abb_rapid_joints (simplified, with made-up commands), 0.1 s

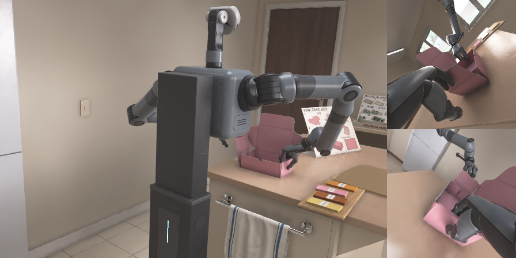R joints 85 60 -129 93 10 34 50, 501 -124 46, 1 18 -98, -4 98 18, 6, tips 18 38 122, 25 60 123, 6 60 123, -14 43 56. L joints -7 55 -11 125 87 -41 -54, 481 182 100, 35 -30 -89, -32 85 -42, 54, tips 17 -12 123, 27 -82 125, 6 -82 125, -13 -40 66. Torso joints 782. Base. Camera -1009 -811 557, 74 63 -22, 65 -75 5
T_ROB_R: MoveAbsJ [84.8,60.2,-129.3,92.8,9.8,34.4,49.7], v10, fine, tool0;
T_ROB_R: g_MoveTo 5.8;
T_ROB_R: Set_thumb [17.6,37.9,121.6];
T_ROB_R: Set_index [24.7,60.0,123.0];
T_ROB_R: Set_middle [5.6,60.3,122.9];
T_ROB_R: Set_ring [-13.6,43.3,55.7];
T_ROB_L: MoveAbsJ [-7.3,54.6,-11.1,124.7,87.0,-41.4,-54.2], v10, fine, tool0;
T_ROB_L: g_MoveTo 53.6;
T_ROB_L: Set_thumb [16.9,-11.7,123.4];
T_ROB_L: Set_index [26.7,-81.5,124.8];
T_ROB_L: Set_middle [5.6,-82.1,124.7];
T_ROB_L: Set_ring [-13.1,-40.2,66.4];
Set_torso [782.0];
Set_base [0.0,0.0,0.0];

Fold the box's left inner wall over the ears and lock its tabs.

T_ROB_R: MoveAbsJ [83.4,57.9,-129.9,90.0,10.5,35.4,50.4], v150, fine, tool0;
T_ROB_R: g_MoveTo 0.0;
T_ROB_R: Set_thumb [18.1,45.3,119.3];
T_ROB_R: Set_index [24.7,58.4,122.5];
T_ROB_R: Set_middle [5.6,58.2,122.2];
T_ROB_R: Set_ring [-13.4,42.5,56.7];
T_ROB_L: MoveAbsJ [-2.3,50.9,-10.9,118.1,99.7,-48.0,-67.2], v300, fine, tool0;
T_ROB_L: g_MoveTo 53.9;
T_ROB_L: Set_thumb [16.8,-11.0,123.5];
T_ROB_L: Set_index [26.3,-81.4,124.7];
T_ROB_L: Set_middle [5.6,-82.2,124.6];
T_ROB_L: Set_ring [-13.2,-40.2,65.9];
Set_torso [780.9];
